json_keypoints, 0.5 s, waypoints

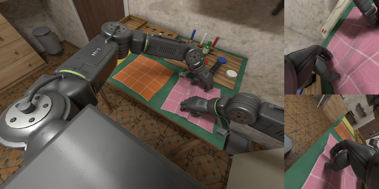R 395 -17 813, 11 2 -99, 0 100 2, 33, tips 13 21 104, 17 68 106, 3 64 105, -11 60 103, -23 62 91. L 561 -6 813, 20 -2 -98, 0 100 -2, 53, tips 11 -6 104, 18 -73 105, 4 -70 105, -11 -70 102, -23 -72 91. Base. Head 34 57. Camera 110 40 1279, 44 31 -84, 57 -82 0
{"right": {"points": [381.6, -18.4, 932.1, 394.7, -43.0, 812.4, 394.9, 10.0, 813.3], "thumb": [13.1, 20.7, 104.0], "index": [17.5, 68.3, 105.6], "middle": [3.4, 64.2, 105.2], "ring": [-10.5, 60.0, 102.6], "little": [-23.1, 61.5, 91.4]}, "left": {"points": [536.1, -3.9, 930.0, 560.6, 30.4, 811.9, 560.6, -42.5, 813.3], "thumb": [11.4, -5.9, 104.4], "index": [17.8, -73.0, 105.1], "middle": [3.7, -69.7, 105.1], "ring": [-10.8, -70.4, 101.9], "little": [-23.1, -71.7, 91.3]}, "base": [0.0, 0.0, 0.000], "head": [0.601, 0.999]}

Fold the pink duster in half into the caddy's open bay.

{"right": {"points": [382.1, -18.9, 929.3, 395.0, -44.6, 809.8, 395.2, 9.1, 810.3], "thumb": [13.1, 17.0, 104.1], "index": [17.4, 63.3, 104.8], "middle": [3.4, 64.4, 105.2], "ring": [-10.5, 58.8, 102.6], "little": [-23.1, 60.3, 91.4]}, "left": {"points": [536.9, -3.7, 927.4, 561.2, 16.1, 809.5, 561.2, -27.5, 810.2], "thumb": [13.8, -28.9, 100.9], "index": [17.7, -60.2, 104.1], "middle": [3.7, -64.3, 104.0], "ring": [-10.8, -65.9, 101.9], "little": [-23.1, -67.2, 91.3]}, "base": [0.0, -0.1, 0.000]}
